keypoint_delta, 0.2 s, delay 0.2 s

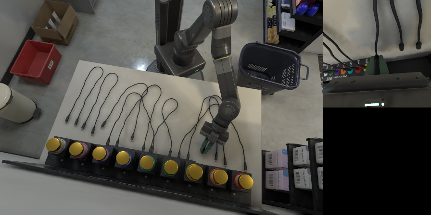R 197 844 112, -34 71 -62, 87 0 -49, 10. Base. Camera 882, 1 94 35, 100 -1 0

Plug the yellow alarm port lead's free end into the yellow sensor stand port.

R464420528537502479523502496 B500500500
